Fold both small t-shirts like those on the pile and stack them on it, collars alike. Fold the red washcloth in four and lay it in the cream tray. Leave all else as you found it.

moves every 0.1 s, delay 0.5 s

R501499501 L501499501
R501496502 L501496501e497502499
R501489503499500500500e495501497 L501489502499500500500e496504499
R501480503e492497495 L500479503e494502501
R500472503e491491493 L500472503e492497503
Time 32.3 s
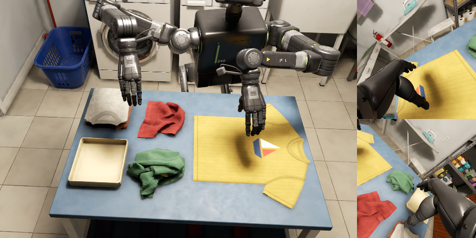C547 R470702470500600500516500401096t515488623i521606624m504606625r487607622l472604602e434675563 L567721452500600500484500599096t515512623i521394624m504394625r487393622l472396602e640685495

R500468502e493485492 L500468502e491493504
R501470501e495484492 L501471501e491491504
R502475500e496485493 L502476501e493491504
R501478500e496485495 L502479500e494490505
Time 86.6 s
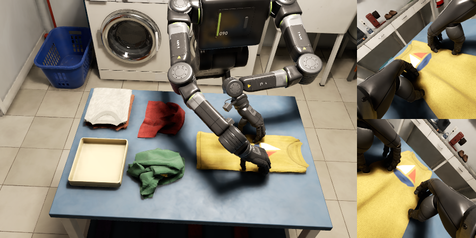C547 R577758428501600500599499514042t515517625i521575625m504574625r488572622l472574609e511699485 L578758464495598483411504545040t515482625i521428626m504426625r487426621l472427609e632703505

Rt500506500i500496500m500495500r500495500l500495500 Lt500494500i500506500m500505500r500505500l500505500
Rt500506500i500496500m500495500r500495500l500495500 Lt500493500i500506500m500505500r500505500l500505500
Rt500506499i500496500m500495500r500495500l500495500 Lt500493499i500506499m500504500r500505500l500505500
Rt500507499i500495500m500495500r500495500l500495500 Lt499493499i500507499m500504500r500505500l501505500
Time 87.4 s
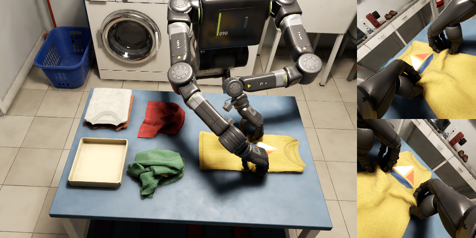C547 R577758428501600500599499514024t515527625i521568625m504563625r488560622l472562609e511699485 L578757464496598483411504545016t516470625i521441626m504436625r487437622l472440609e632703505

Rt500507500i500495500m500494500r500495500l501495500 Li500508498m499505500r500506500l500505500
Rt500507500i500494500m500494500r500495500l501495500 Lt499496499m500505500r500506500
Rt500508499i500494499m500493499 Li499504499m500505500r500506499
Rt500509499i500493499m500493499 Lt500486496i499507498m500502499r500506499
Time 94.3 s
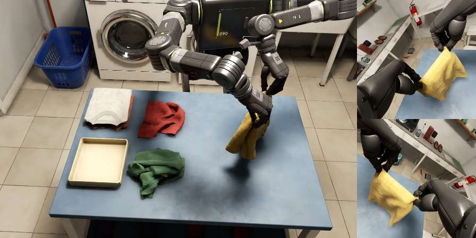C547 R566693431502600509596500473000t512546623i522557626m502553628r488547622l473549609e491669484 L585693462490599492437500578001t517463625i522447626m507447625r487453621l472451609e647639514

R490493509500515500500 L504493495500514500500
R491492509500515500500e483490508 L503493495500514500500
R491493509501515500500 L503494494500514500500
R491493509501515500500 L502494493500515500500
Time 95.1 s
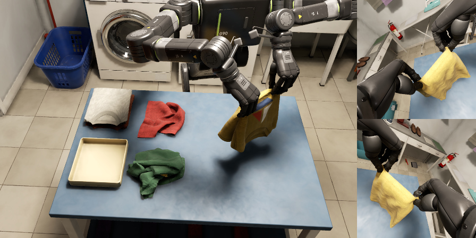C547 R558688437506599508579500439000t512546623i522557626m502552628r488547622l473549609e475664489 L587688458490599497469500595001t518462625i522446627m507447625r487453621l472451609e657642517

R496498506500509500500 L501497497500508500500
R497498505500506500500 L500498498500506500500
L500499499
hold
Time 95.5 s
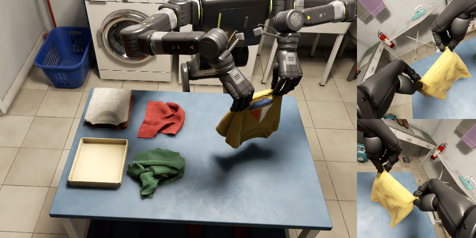C547 R555687440508599507566500425000t512547623i522557626m502553628r488547622l473549609e470663492 L588687455490599499488500599001t518462625i522446627m507447625r487453621l472451609e660645518

hold
hold
hold
hold
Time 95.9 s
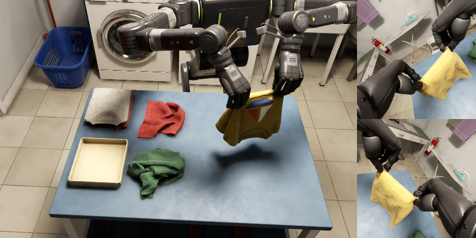C547 R554686442509599506560500420000t512547623i522557626m502553628r488547622l473549609e468662493 L588686453490599500496500600000t519462625i522446627m507447624r487453621l472451609e661646518

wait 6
R500499501500501500500
hold
hold
hold
B498499499
B489496495
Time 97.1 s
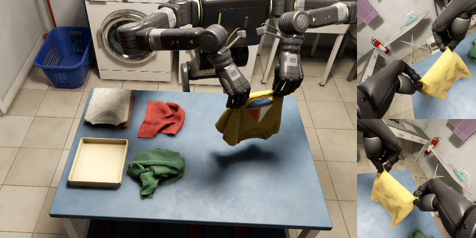C547 R554686441509599507559500420000t512547623i522557626m502553628r488547622l473549609e468662493 L588686453490599500496500600000t519462625i522446627m507447624r487453621l472451609e661646518

B477490490
B463485484
B453481480
B445478476
B442477474
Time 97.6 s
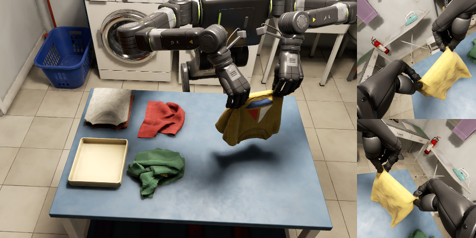C547 R553687442509599507559501419000t512547623i522557626m502553628r488547622l473549609e467662495 L587687454489599500497499600000t519462625i522446627m507447624r487453621l472451609e660646519

B442477475
B445479476
B451481479
B461484482
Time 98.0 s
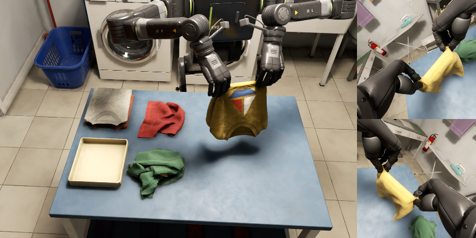C547 R534686461509599506554500416000t512547623i522558626m502553628r488547622l473549609e452662518 L569686471490599500502500600000t519462625i522446627m507448624r487453621l472451609e646645531

B471488487
B484494493
B495495496
B500488494
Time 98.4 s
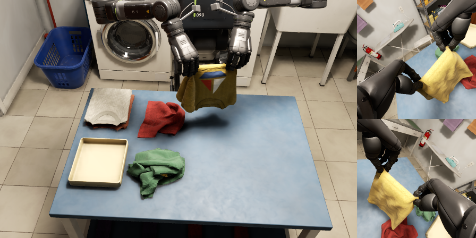C547 R513686485510599505548500412000t512547623i522558626m502553628r488547622l473549609e436662547 L549686493490599501509500600000t519462625i522446627m507448624r487453621l472451609e630646546

B498476487
R494500501500500500500 B495463479
B493452473
Lm498511494 B493446470
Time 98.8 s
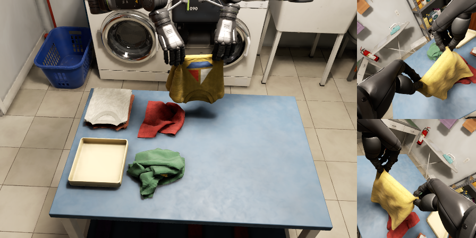C547 R506686495510599505545500411000t512547623i522558626m502553628r488547622l473549609e430662558 L542686501490599501512500599000t519462625i522446627m507448624r487453621l472451609e624646552

B492443469
R504499499 B492444469
B493448471
B494454474
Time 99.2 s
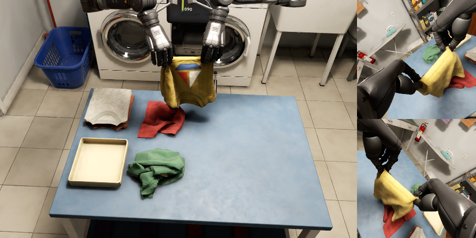C547 R486687497509599505541501409000t512547623i522558626m502553628r488547622l473549609e412662566 L522686501489599502517500598000t519462625i522446627m507448624r487453621l472451609e605646549

B495464479
B496476486
B498489493
hold
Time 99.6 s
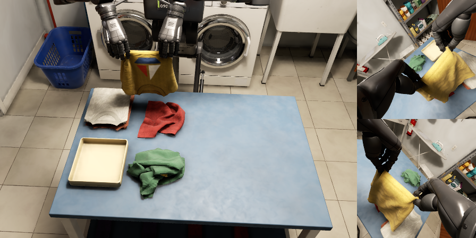C547 R449687506510599504532500405000t512547623i522558626m502553628r488547622l473549609e384662580 L486686507490599503526500597000t519462625i521446627m505448624r487453621l472451609e575646546

hold
hold
hold
hold
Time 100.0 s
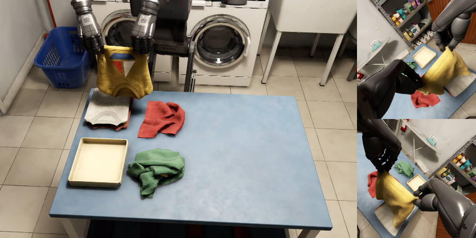C547 R432686512511599503528500404000t512547623i522558626m502553628r488547622l473549609e371661588 L468686511491600503530500595000t519462625i521446627m505448624r487453621l472451609e561646547

hold
hold
hold
hold
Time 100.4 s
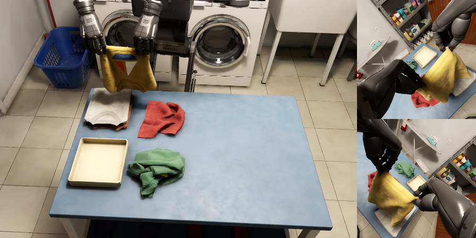C547 R434686511510599503528500404000t512547623i522558626m502553628r488547622l473549609e371662589 L470686510490599504530500595000t519462625i521446627m505448624r487453621l472451609e561646546

L501499501
hold
hold
hold
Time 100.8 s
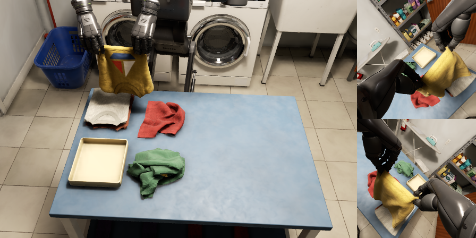C547 R433686511510599503528500404000t512547623i522558626m502553628r488547622l473549609e371662589 L470686511490599503531500595000t519462625i521446627m505448624r487453621l472451609e560646546

hold
hold
hold
hold
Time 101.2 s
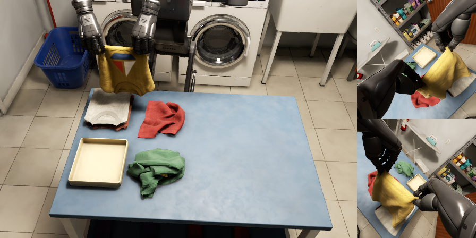C547 R434686511510599503528500404000t512547623i522558626m502553628r488547622l473549609e371662589 L470686511490599503530500595000t519462625i521446627m505448624r487453621l472451609e560646546

hold
hold
hold
hold
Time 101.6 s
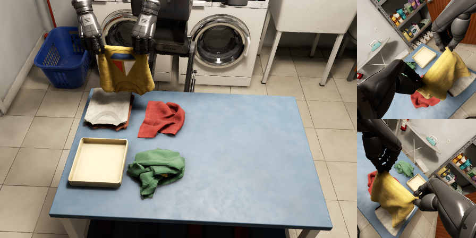C547 R434686511510599503528500404000t512547623i522558626m502553628r488547622l473549609e371662589 L470686511490599503530500595000t519462625i521446627m505448624r487453621l472451609e560646546

hold
hold
hold
hold
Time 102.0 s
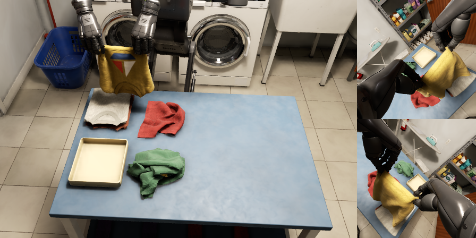C547 R434686511510599503528500404000t512547623i522558626m502553628r488547622l473549609e371662589 L470686511490599503530500595000t519462625i521446627m505448624r487453621l472451609e560646546

hold
hold
hold
hold
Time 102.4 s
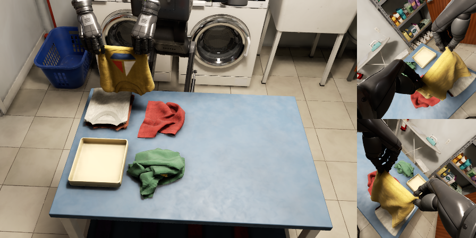C547 R434686511510599503528500404000t512547623i522558626m502553628r488547622l473549609e371662589 L470686511490599503530500595000t519462625i521446627m505448624r487453621l472451609e560646546

hold
hold
R498498499499500500500 L498499499499500500500
R495498496497500500500 L495499496498500500500
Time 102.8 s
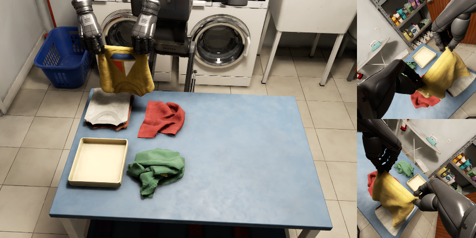C547 R434686511510599503528500404000t512547623i522558626m502553628r488547622l473549609e371662589 L470686511490599503530500595000t519462625i521446627m505448624r487453621l472451609e560646546

R492498492496500500500 L492499492496500500500
R489499489495501500500 L489499489494501500500
R487499486493501500500 L486500485493501500500
R485500483491501500500 L485501481492501501500
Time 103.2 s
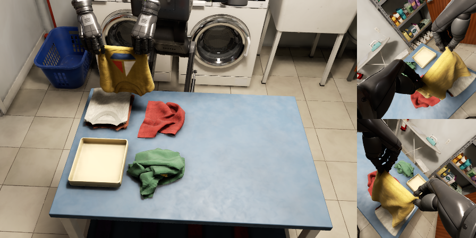C547 R433686511510599503528500404000t512547623i522558626m502553628r488547622l473549609e371662589 L469686510490599503530500595000t519462625i521446627m505448624r487453621l472451609e560646546

R484501481491501500500 L484502479491501501500
R485502480491501500500 L485502479490501501500
R487503480490501501500 L486503478490501500500
R487504479489502501500 L488503478489501500500e486504497
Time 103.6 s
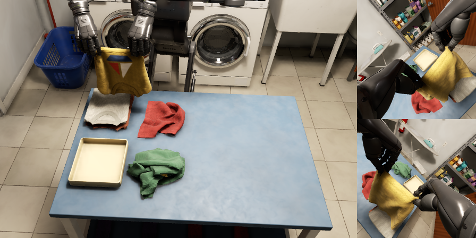C547 R429686506510599496527494404000t512547623i522558626m502553628r488547622l473549609e370663590 L465686506490599497531506595000t519462625i521446627m505448624r487453621l472451609e556646545

R489504478489501501500 L489503477489501500500e487503498
R490504477489501500500 L490504477489501501500e489504498
R491505477489500500500 L492506477489500501500
R492506477489500500500 L493507476489500501500
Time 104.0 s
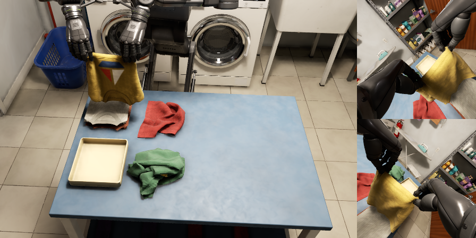C547 R423687498510598484526482405000t512547623i522558626m502553628r488547622l473549609e369667591 L459688497490598485532518593000t519461625i522445627m505448624r487453621l472451609e550648544

R493508477489500501500 L494508477489500501500
R495510477489500501500e503510496 L494509477489500501500
R495511477489500500500 L495511478489500501500
R496512478489500500500 L496512478489500501500
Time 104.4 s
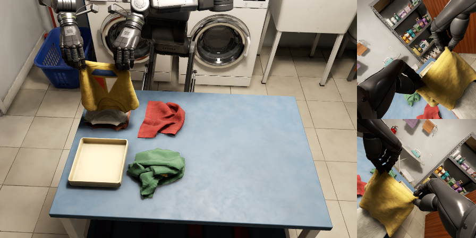C547 R418689488509595470525469408000t512547623i522558626m502553628r488547622l473549609e368670590 L454690487489595471533531589000t519461625i522445627m505448625r487453621l472451609e545650543

R497510480490500500500 L498511480490500501500
R499509483491500501500 L498509483491500501500
R500506488493500500500 L500507488493500500500
R501504492495500500500 L501505492495500500500e494504499
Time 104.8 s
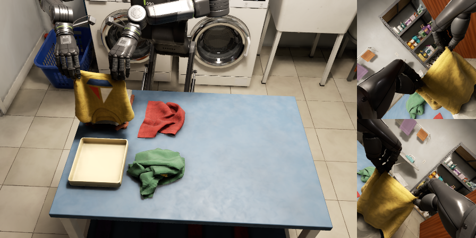C547 R415694477508589455526455415000t512547623i523558627m502553628r488547622l473549609e370675589 L451694476488589456533545583000t519461625i522445627m505448625r487453621l472451609e542655541

Le497500500
L501499499
R501498501
hold
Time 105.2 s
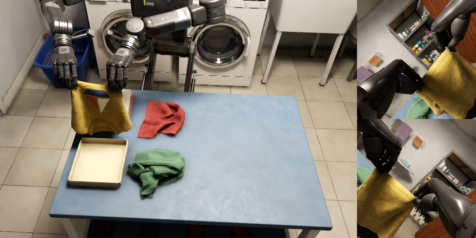C547 R414697471508584447526447420000t512547623i523558627m502553628r488547622l473549609e371679587 L450698469488584448533553578000t519461625i522445627m505447625r487453621l472451609e539660540

hold
hold
hold
hold
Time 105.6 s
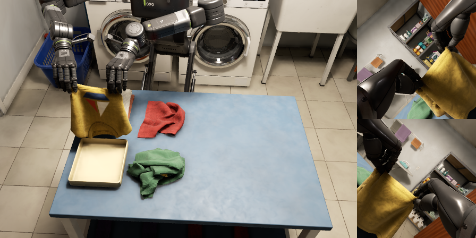C547 R414698469508583445526445421000t512547623i523558627m502553628r488547622l473549609e372681586 L450698468488583446533555577000t519461625i522445627m505447625r487453621l472451609e539660540

hold
hold
hold
hold
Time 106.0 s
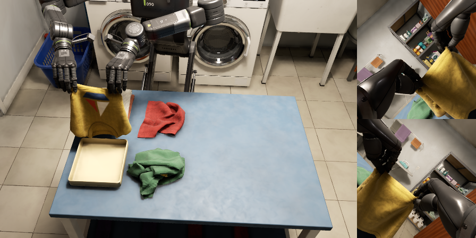C547 R414698469508583445526445421000t512547623i523558627m502553628r488547622l473549609e372681586 L450698468488583446533555577000t519461625i522445627m505447625r487453621l472451609e539660540

hold
hold
hold
R502500503 L502501503
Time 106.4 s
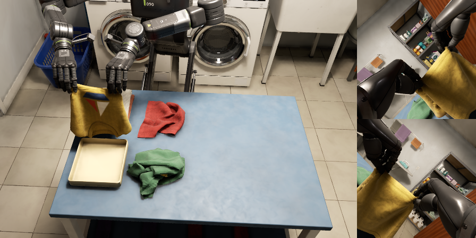C547 R414698469508583445526445421000t512547623i523558627m502553628r488547622l473549609e372681586 L450698468488583446533555577000t519461625i522445627m505447625r487453621l472451609e539660540

R502503505 L503503505
R503507509 L503507508
R503509511 L504509511
R504512515 L504513514
R503514517 L504514517
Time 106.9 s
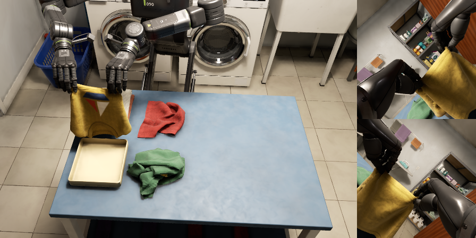C547 R414698470508583445526445421000t512547623i523558627m502553628r488547622l473549609e372681586 L450699468488583446533555577000t519461625i522445627m505447625r487453621l472451609e539660540

R503515519 L503515519
R503514519 L502514520
R502513521501500500500e492506513 L502513520
R502513521e492505513 L502513520501500500500
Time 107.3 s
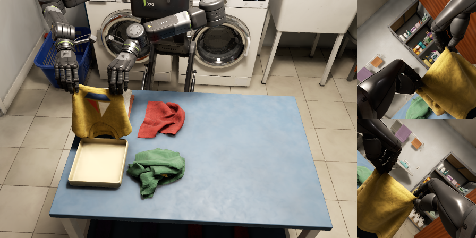C547 R415703474508583445526445421000t512547623i523558627m502553628r488547622l473549609e370683589 L451703472488583446533555577000t519461625i522445627m505447625r487453621l472451609e540662540

R502511521501500500500 L502512521
R502513521 L502512521501500500500e502503500
R502511521501500500500 L502511521501500500500
R502512521 L502512521
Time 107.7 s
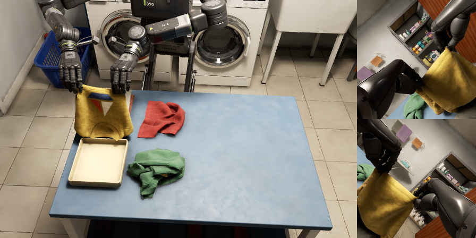C547 R415708480508583445526445421000t512547623i523558627m502553628r488547622l473549609e366688594 L451708479488583446533555577000t519461625i522445627m505447625r487453621l472451609e542665539

R502514521502500500500 L502515521
R502513520 L502513520501500500500
R502512520 L502512520502500500500
R502513521501500500500 L502512521e498504499
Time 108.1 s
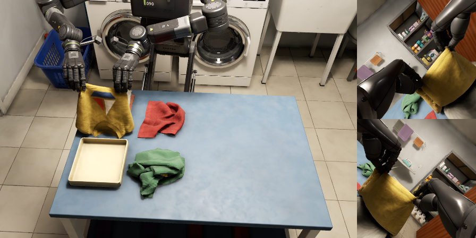C547 R416714489508584446526446420000t512547623i523558627m502553629r488547622l473549609e363690600 L452714488488584447532554578000t519461625i522445627m505447625r487453621l472451609e543666539

R502512521 L502512520501500500500e497505499
R501513520502500500500 L501513520501500500500e495506500
R502512520 L502513520e496507500
R502513520 L502513520501500500500
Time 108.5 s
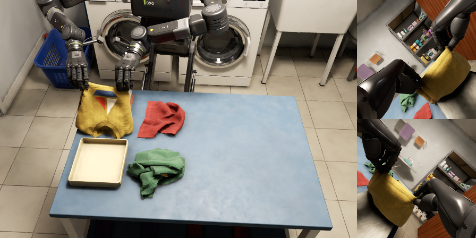C547 R416719496508585447526447419000t512547623i523558627m502553629r488547622l473549609e361693606 L452719495488585448533553579000t519461625i522445627m505447625r487453621l472451609e543670539

R502516520502500500500 L502515520502500500500
R501513519 L502513519
R502514519 L502514519501500500500
R502514519501500500500 L502515519501500500500
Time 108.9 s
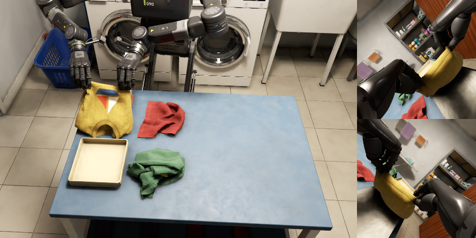C547 R416724504508585449526449418000t512547623i523558627m502553629r488547622l473549609e359695611 L452724502488585449532552579000t519461625i522445627m505447625r487453621l472451609e542672539

R502514519502500500500 L502514519502500500500e492508501
R502514519 L502515520
R501515519502500500500 L502515519502500500500
R502515519 L501515519
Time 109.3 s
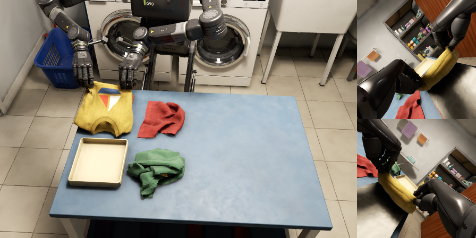C547 R417730511508586450526450417000t512547623i523558627m502553629r488547622l473549609e357697617 L453730510488586451533550580000t519461625i522445627m505447625r487453621l472451609e541676539

R502514519502500500500 L501514518502500500500
R502514519502500500500 L502514519
R501512516502500500500 L502513517502500499500e494508501
R502510514502500500500 L502511515502500500500e494506501
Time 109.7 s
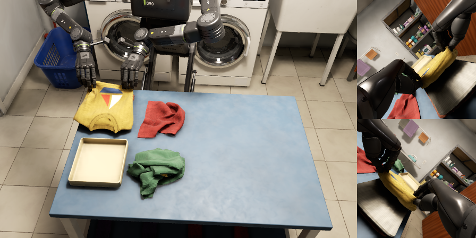C547 R417737519508587452526452416000t512547623i523558627m502553629r488547622l473549609e356699622 L453737518488587453533548581000t519461625i522445627m505447625r487453621l472451609e539680539

R501507511 L501507510
R501505508501500500500 L501505508501500500500
R501502504501500500500
R502501502
